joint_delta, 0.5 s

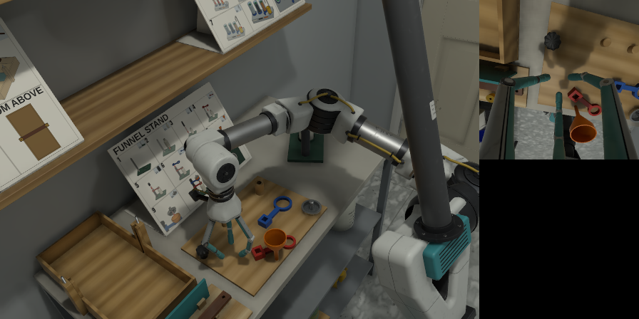R joints 126 -7 -86 77 -75 95 4, 487 230 61, 0 0 -100, -16 -99 0, 43, tips 0 -28 200, 24 14 200, -24 14 199. Torso joints 121. Base. Camera -93 604 925, 62 -47 -64, -67 -74 -10

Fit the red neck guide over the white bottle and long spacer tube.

R546566486592558485913501t500500500i500500500m500500500 T499 B500500500
